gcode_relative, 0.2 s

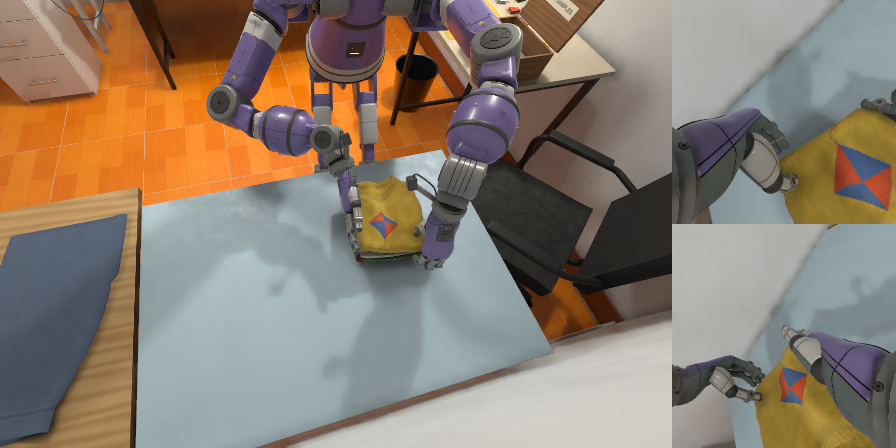R 595 -17 119, 45 85 -27, 74 -52 -42, 29, tips 55 104 74, 27 143 97, 4 153 102, -17 145 97. L 670 57 93, -33 -2 -94, -94 10 32, 40, tips 15 -19 124, 21 -75 125, 4 -74 125, -13 -75 122. Base. Camera 949 -199 758, -47 9 -88, 13 99 4

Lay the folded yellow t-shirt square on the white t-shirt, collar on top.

T1 G91 G1 X0.0 Y0.0 Z0.0 A0.0 B0.0 C0.0 S29.0
T2 G91 G1 X-0.5 Y0.0 Z-4.9 A0.0 B0.5 C-0.1 S40.5
